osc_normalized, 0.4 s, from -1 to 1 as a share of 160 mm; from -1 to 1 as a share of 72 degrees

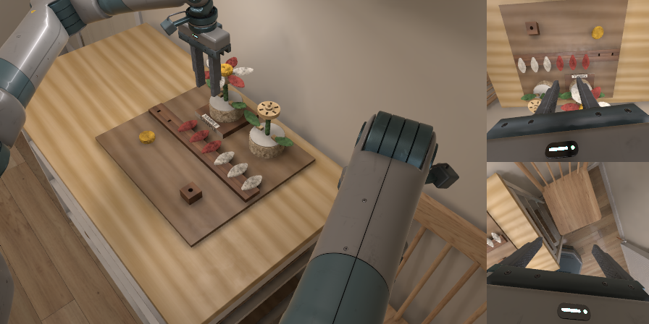R 680 30 278, 0 0 -100, 0 -100 0, 128. L 477 590 205, 1 0 -100, -66 75 0, 44. Base. Camera 495 -268 862, 6 67 -74, 100 -8 0

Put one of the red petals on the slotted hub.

[0.000, 0.000, 0.000, 0.000, 0.000, 0.000, -1.00, -0.103, 0.024, -0.576, 0.002, 0.000, -0.045, 0.31, 0.000, 0.000, 0.000]
